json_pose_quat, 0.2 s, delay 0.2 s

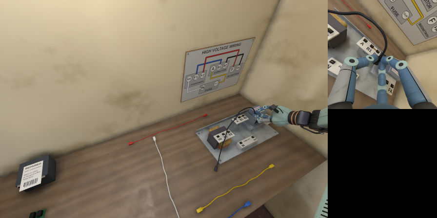R 627 -244 180, 69 44 -57, 63 -76 18, 4, tips 0 -20 145, 4 2 146, -5 2 147. Base. Head 3 44. Camera 54 214 744, 72 4 -70, 5 -100 0
{"arm": {"position": [0.627, -0.244, 0.180], "rotation": [0.080, -0.819, -0.339, -0.456], "gripper": 0.004, "thumb": [0.000, -0.020, 0.145], "index": [0.004, 0.002, 0.146], "middle": [-0.005, 0.002, 0.147]}, "base": [0.000, 0.000, 0.000], "head": [0.053, 0.769]}

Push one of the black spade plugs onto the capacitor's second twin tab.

{"arm": {"position": [0.657, -0.224, 0.185], "rotation": [0.098, -0.820, -0.219, -0.520], "gripper": 0.053, "thumb": [0.000, 0.016, 0.120], "index": [-0.037, -0.022, 0.093], "middle": [0.038, -0.022, 0.091]}, "head": [0.055, 0.771]}
